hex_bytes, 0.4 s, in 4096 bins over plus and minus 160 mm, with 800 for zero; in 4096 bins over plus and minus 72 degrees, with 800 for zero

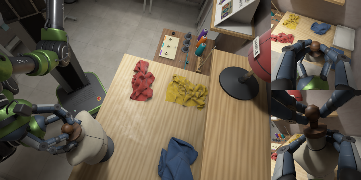R -172 469 86, 99 13 -2, -2 1 -100, 46, tips 0 -32 145, 12 30 146, -12 33 146. L -175 408 84, 71 71 -4, -6 0 -100, 19, tips 0 18 145, 12 -18 146, -12 -18 146. Camera 926, 3 89 45, 100 -3 0

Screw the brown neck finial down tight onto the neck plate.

800800800800800800C008008008008008008008008008007FB7E780053C7F8AC2F6E800800800800800800800800800
